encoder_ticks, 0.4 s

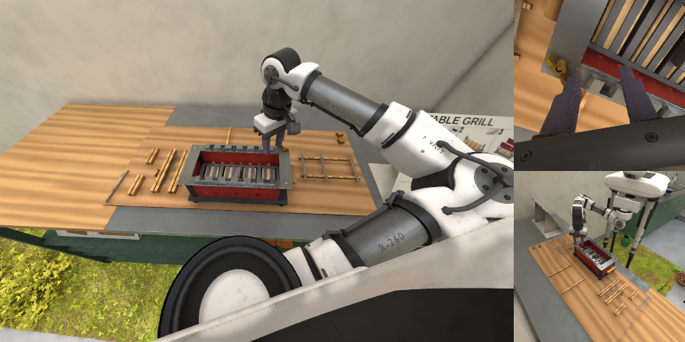R joints 88 102 -73 120 -71 98 14, 594 -172 158, 0 1 -100, -35 94 0, 40. Torso joints 613. Base. Head -16 53. Camera 242 -20 536, 58 -17 -80, -28 -96 0
3053,3209,1217,3413,1244,3163,2212,40,613,0,0,2048,1865,2649

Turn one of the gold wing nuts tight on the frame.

3110,3210,1213,3401,1242,3162,2000,40,612,0,0,2048,1867,2648
